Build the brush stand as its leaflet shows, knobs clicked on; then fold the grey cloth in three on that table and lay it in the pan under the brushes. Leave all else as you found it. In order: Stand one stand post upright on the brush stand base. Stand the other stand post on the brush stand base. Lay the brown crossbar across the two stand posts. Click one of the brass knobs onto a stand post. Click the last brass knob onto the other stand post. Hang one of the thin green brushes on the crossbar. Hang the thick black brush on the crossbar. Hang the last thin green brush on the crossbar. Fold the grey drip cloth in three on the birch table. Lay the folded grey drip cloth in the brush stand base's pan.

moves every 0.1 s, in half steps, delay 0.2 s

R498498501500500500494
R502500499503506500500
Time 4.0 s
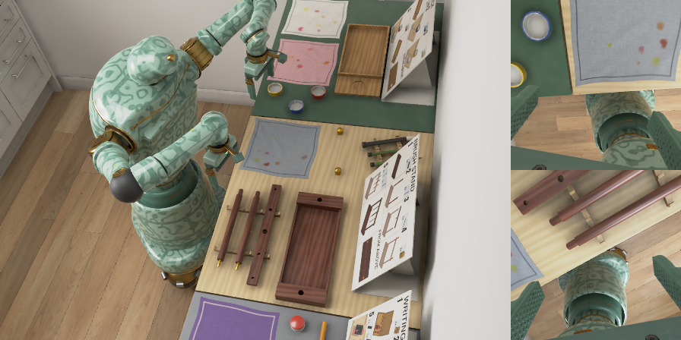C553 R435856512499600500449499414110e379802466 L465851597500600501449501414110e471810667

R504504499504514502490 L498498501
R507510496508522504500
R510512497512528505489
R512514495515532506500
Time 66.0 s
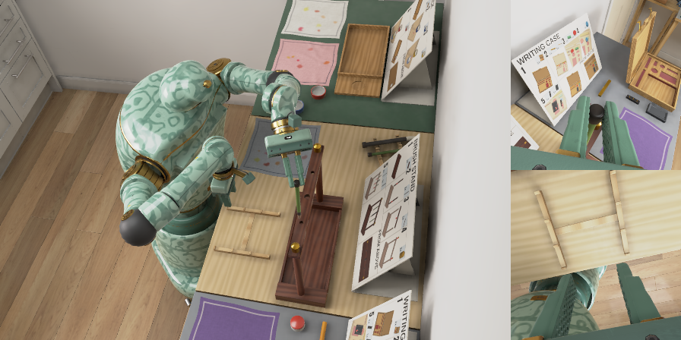C553 R440851484500600500476500403042e392797429 L492791446514548414401500484014e485806551

L503540503
L501548502
L500564500
L500578500
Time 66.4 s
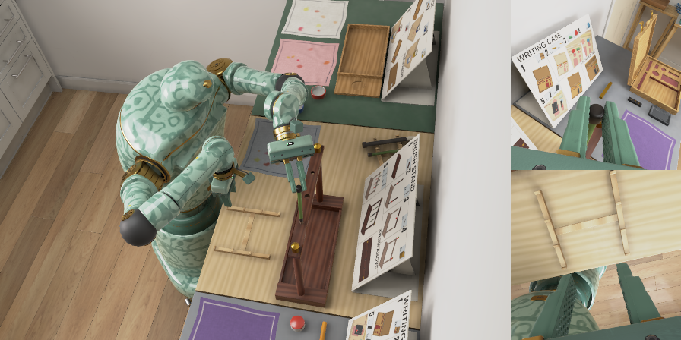C553 R440851484500600500476500403042e392797429 L493798446514546412401499484014e492814554

L501592502
L500596500e527558519
L500598500
L500592500
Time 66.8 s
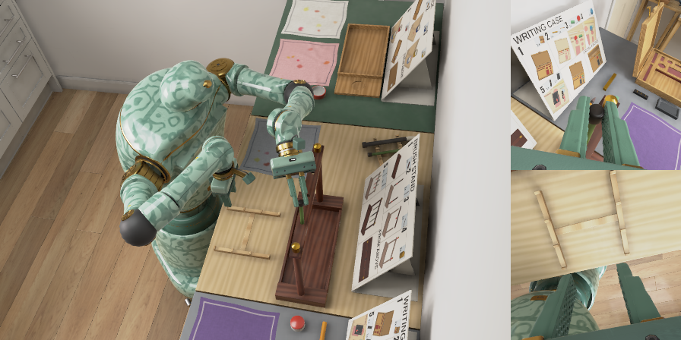C553 R440851484500600500476500403042e392797429 L493817446513546412401499484014e498826557

L498566501
L500538503
L498514501
hold
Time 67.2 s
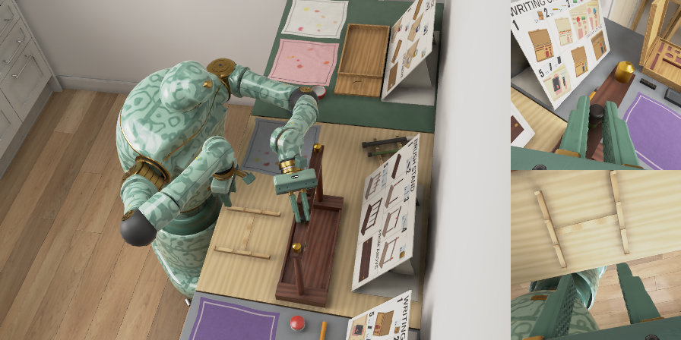C553 R440851484500600500476500403042e392797429 L493832446513546412401499485014e500835559

hold
hold
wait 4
L498498501500500500522
hold
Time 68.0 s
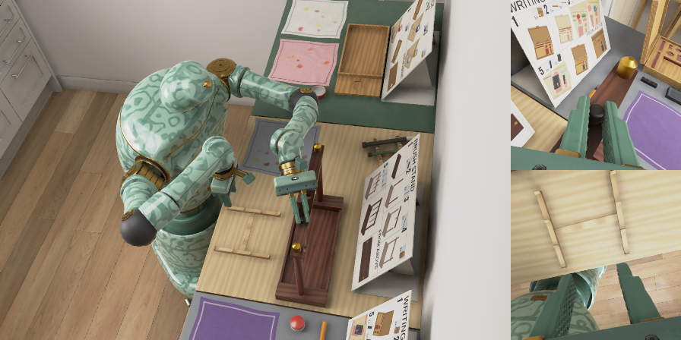C553 R440851484500600500476500403042e393797429 L493832446513546412401499485014e500835559

hold
hold
L498490507
L497472518
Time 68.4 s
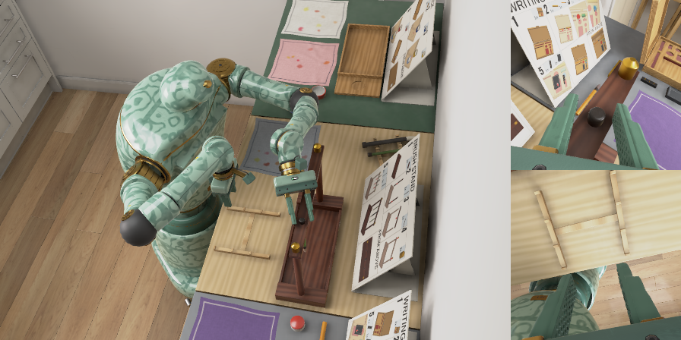C553 R440851484500600500476500403042e393797429 L493832446513546412401499485036e500835559

L500462531506504495500
L508466540515512487500
L520472549521520482500
L531480558524522482500
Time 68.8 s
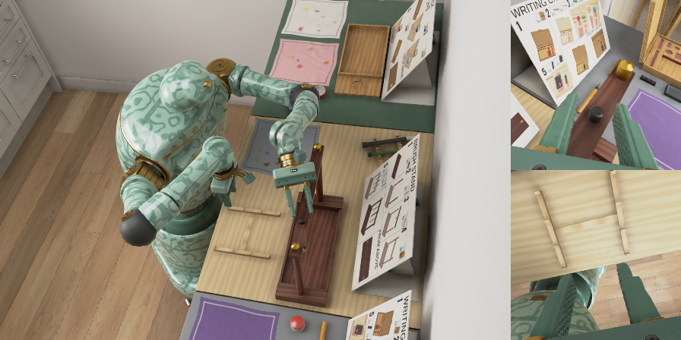C553 R440851484500600500476500403042e392797429 L494826453511551415401506490036e501830562

L541488570526524481500
L549494577526522481500
L551498580524522482500
L553504581524522482500
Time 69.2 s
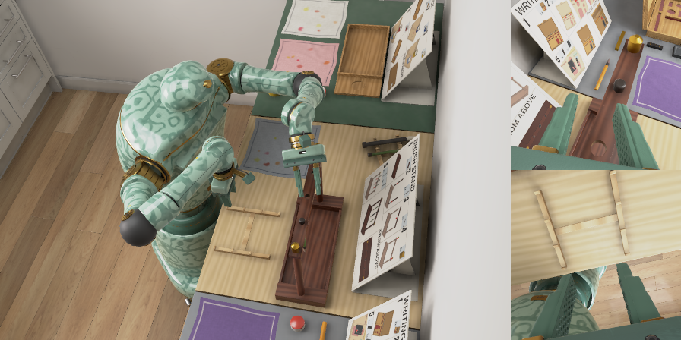C553 R440851484500600500476500403042e392797429 L502823465507563423402519506036e504825571

L554512583526522481500
L554516583526522481500
L551520582526522481500
L550524581526522481500
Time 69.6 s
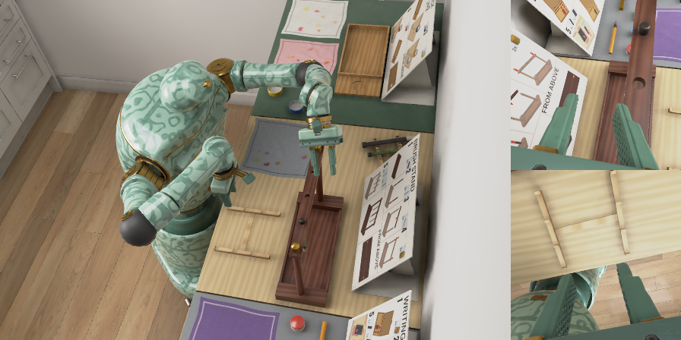C553 R440851484500600500476500403042e392797429 L515826485505576435409530529036e507823580

L550528581524520479503
L547532581524520479500
L543536579526522481500
L540538576526522481500
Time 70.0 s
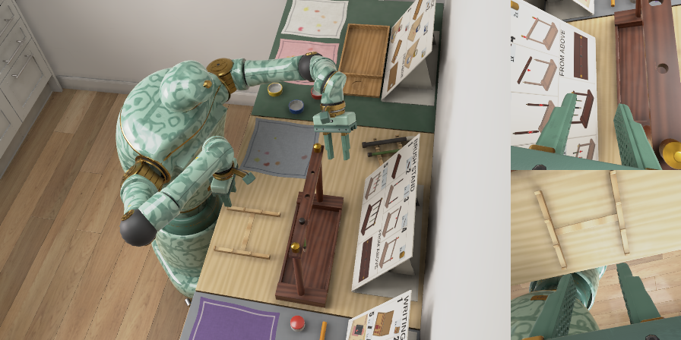C553 R440851484500600500476500403042e392797429 L525832501507585448420536548039e509823589

L539542574526520481500
L539542574526520481500
L535544573526522481500
L532546572526522481500
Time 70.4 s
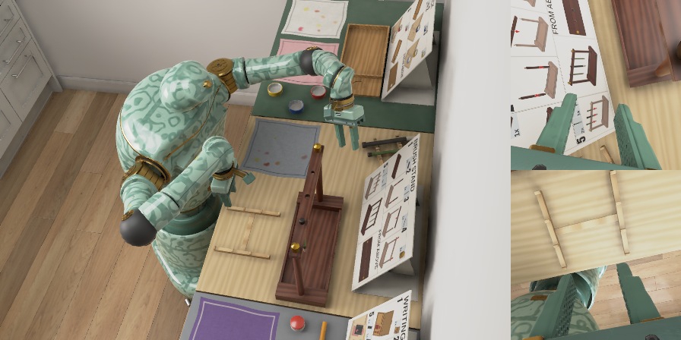C553 R440851484500600500476500403042e392797429 L532840515512591461432536564039e511826597

L530546569526520481500
L528546568526520481500
L528548568526520481500
L527550569526520481500
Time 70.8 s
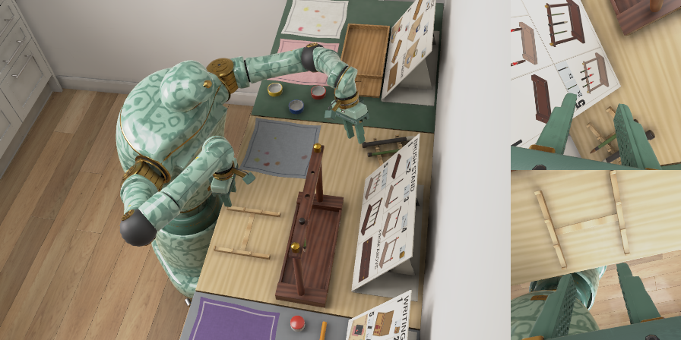C553 R440851484500600500476500403042e392797429 L539850530520595476448531580039e511830606

L525550567526522481500
L524550569526522481500
L524550569524520479500
L522552570524520479500
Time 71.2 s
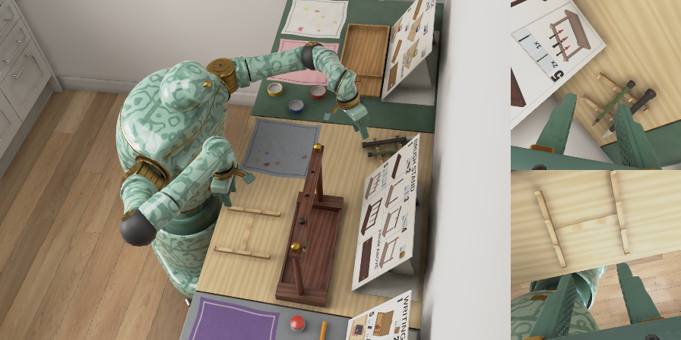C553 R440851484500600500476500403042e392797429 L545862546532594490468520593039e510836615

L521554569524520482500
L521554569524520482500
L520548564523520483500
L517540554520516486500
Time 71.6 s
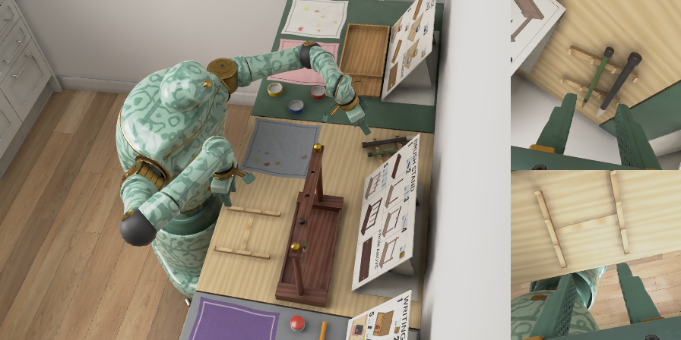C553 R440851484500600500476500403042e392797429 L550873561544590500485507599039e507845625

L510528536512510490500
L504512517506504495500
hold
hold
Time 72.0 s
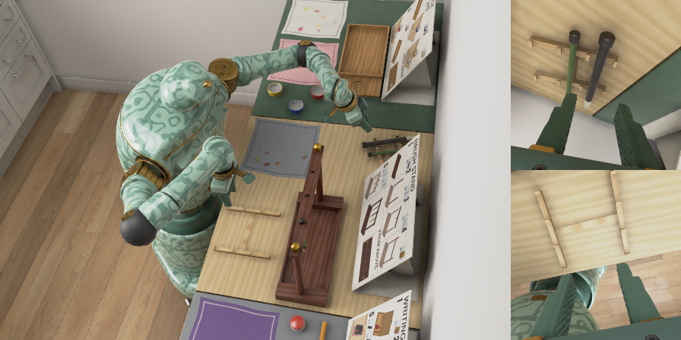C553 R440851484500600500476500403042e392797429 L552878567550587504492500600039e504849632

hold
L493544498
L489588496
L489608496
L492604496
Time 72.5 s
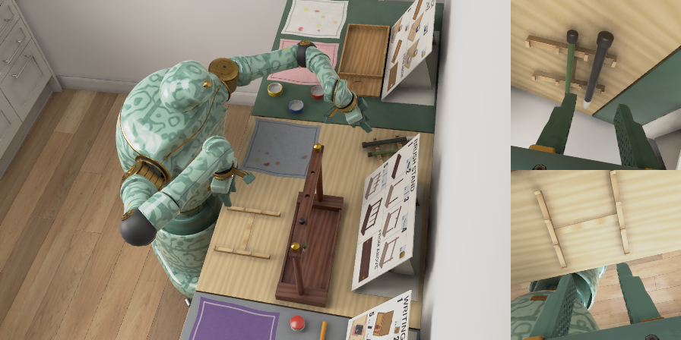C553 R440851484500600500476500403042e392797429 L551884567550587504492500600039e503853632

L494584500
L497560500
L498530501
L498510501
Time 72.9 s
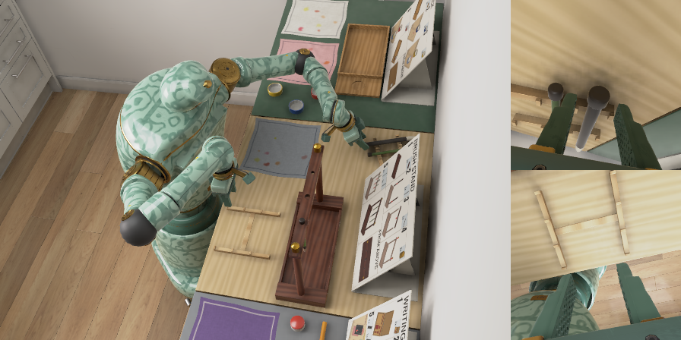C553 R440851484500600500476500403042e392797429 L550904566550587504492500600039e501861633

hold
L500498500500500500461
hold
hold
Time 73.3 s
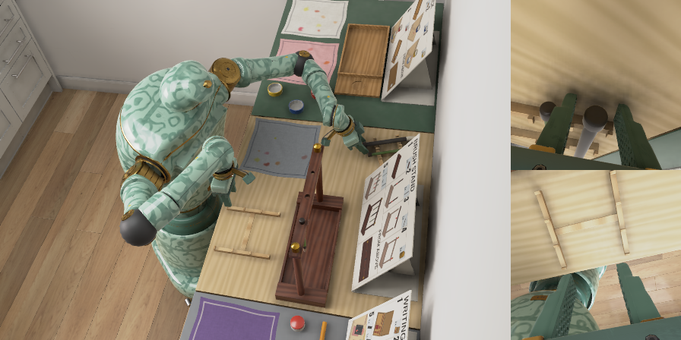C553 R440851484500600500476500403042e392797429 L550907566550587504492500600039e500861633

hold
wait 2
L497478500497498500500
L495454494494496502500
L487432482488488510500
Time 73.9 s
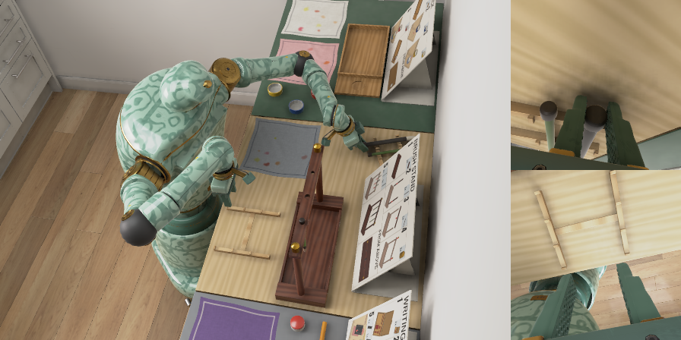C553 R440851484500600500476500403042e393797429 L550907566549587504492500600020e501861633

L479420468480482517500
L474412457477478519500
L472410451477478519500
L471408446476478518500
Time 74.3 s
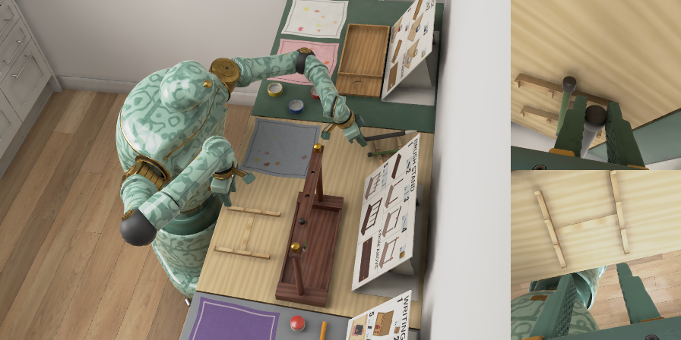C553 R440851484500600500476500403042e393797429 L547892561542591499482510598020e504854629

L472406445476478518500
L471404444477478519500
L472406442477480519500
L472406442476480518500
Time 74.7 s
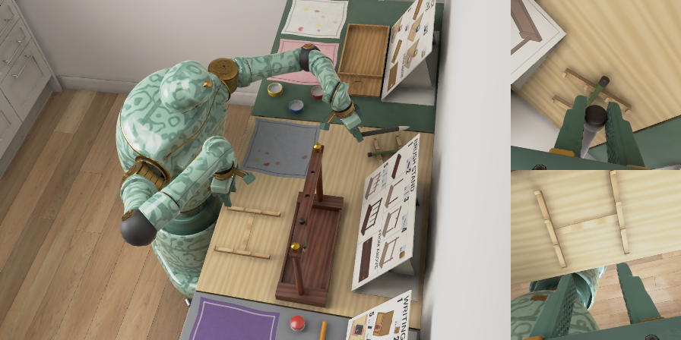C553 R440851484499600500476500403042e393797429 L541873550531595489464522590020e508843621

L474406444474480519500
L474404444474478519500
L474404441476478518500
L474406441476480518500
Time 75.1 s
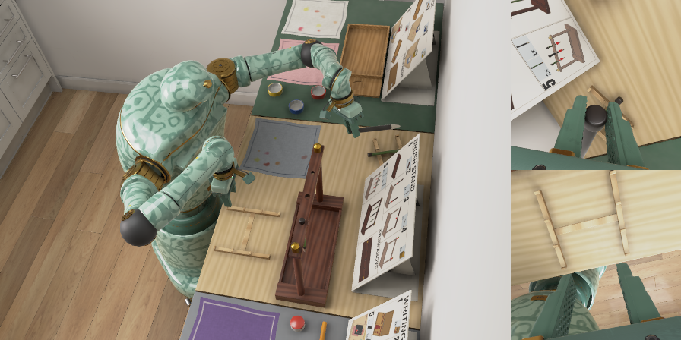C553 R440851484499600500476500403042e393797429 L536853538520595477447530579020e510831613

L474406441476480518500
L474408441476478518500
L474410438476478518500
L474412438476478518500
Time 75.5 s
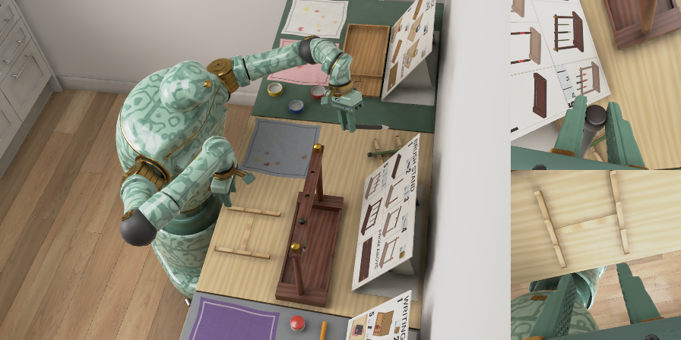C553 R440851484499600500476500403042e393797429 L531833525512592463431534563020e509819604

L473412439474478516500
L471414441473478518500
L471418441474478519500
L471422438476478518500
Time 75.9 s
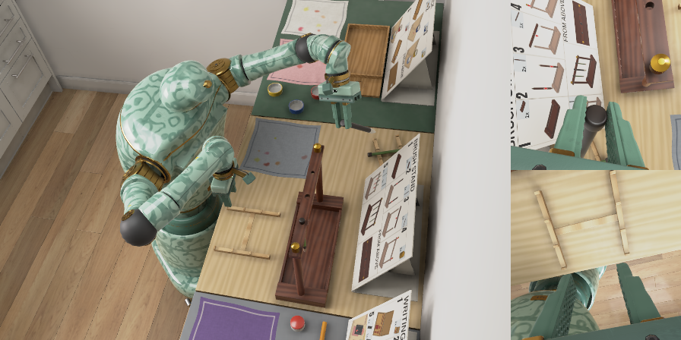C553 R440851484500600500476500403042e393797429 L524813511507585447415533542020e506810595

L467426436476478518500
L464428436476478518500
L464432436474478516500
L462438433474478516500
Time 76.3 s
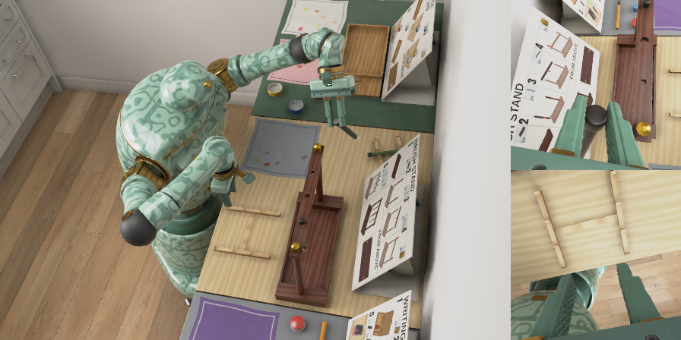C553 R440851484499600500476500403042e393797429 L519799499505577436407527525020e502803586

L458446431476478518500
L454452429474478519500
L449458428474478519500
L445470426476478518500
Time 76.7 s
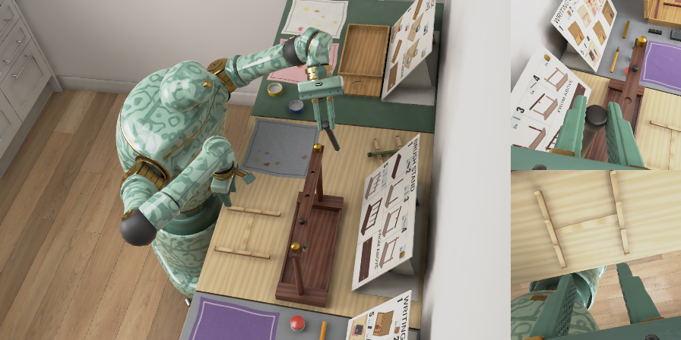C553 R440851484500600500476500403042e393797429 L509785482508564423401515503020e497798578

L444484427477478517500
L454504445481482511500
L470516468487490506500
L487516488493496504500
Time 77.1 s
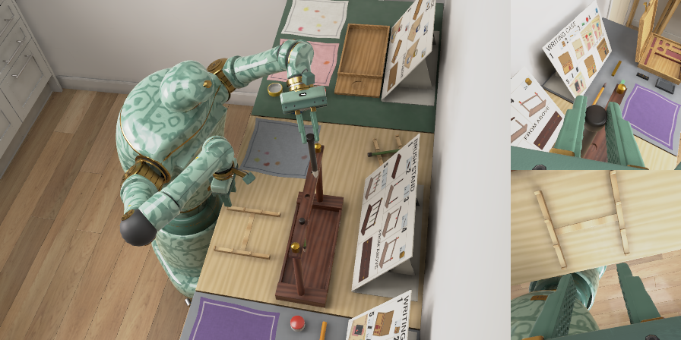C553 R440851484500600500476500403042e393797429 L498782468513552416401502486020e493797572

hold
hold
hold
L500506500
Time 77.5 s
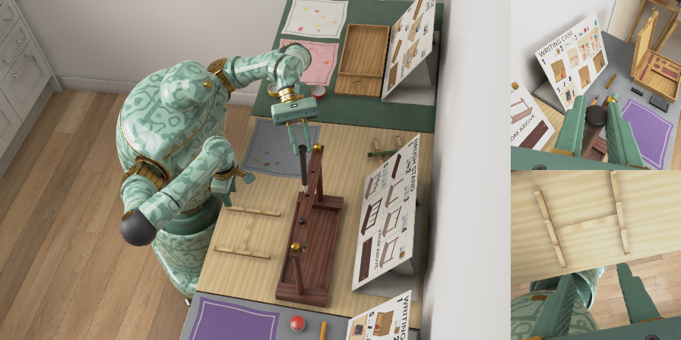C553 R440851484500600500476500403042e393797429 L497784466514550414401500484020e495798572

L500514497
L502522496502500499500
L503528495
L503536497
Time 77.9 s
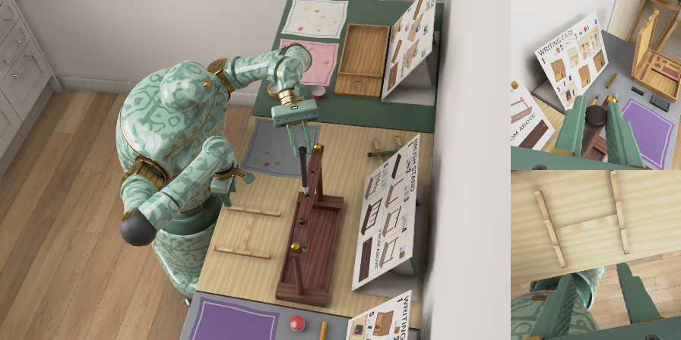C553 R440851484500600500476500403042e392797429 L497786465514550415401501484020e495800572

L500544500
L498554501
L500564500
L500578500
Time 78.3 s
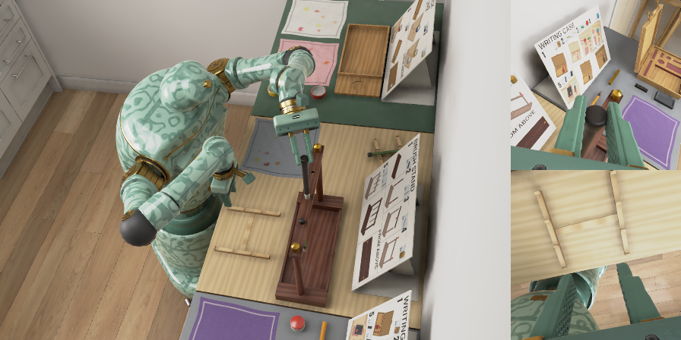C553 R440851484500600500476500403042e392797429 L498798465514550415401501484020e499805574

L500588500
L500592500
L501590502
L498588501503500500500
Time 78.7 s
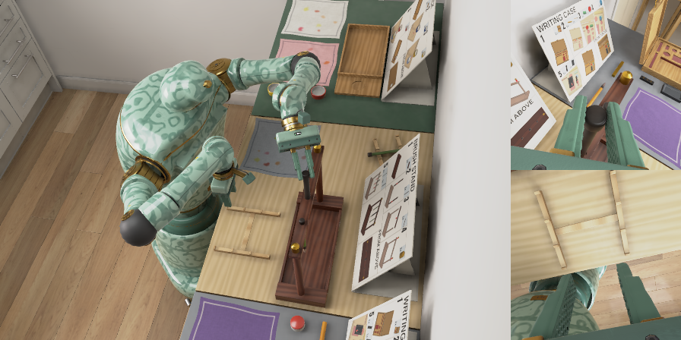C553 R440851484500600500476500403042e392797429 L497816465514550414401501485020e504815577

L500580500
L500560500
L498534501
L498514501
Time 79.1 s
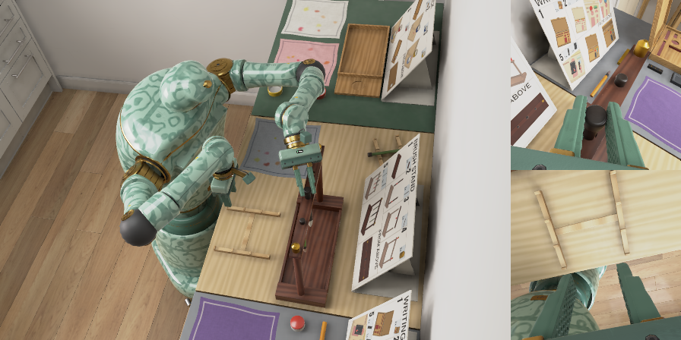C553 R440851484500600500476500403042e392797429 L498830465513551415401501485020e507825578

hold
hold
hold
L498498501499500498522
hold
